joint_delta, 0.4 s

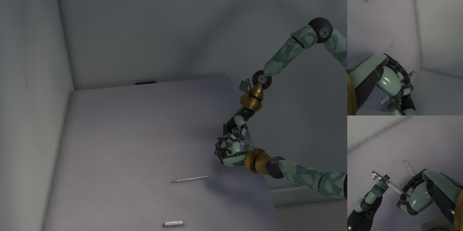R joints 142 1 15 91 31 -18 47, 507 -20 132, 14 84 -52, 69 -46 -57, 0, tips 14 29 91, 16 45 92, 5 38 52. L joints 87 36 83 87 -165 0 -141, 543 -8 165, 27 -89 37, -66 11 75, 0, tips 15 -30 90, 16 -44 92, 6 -38 53. Torso joints 526. Camera 686 1321 1022, -1 -87 -50, -100 6 -8

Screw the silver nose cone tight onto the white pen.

R501500500499500498500499t502515492i503484488m500500500 L376444597324583756320500t502484491i503514490m500500500
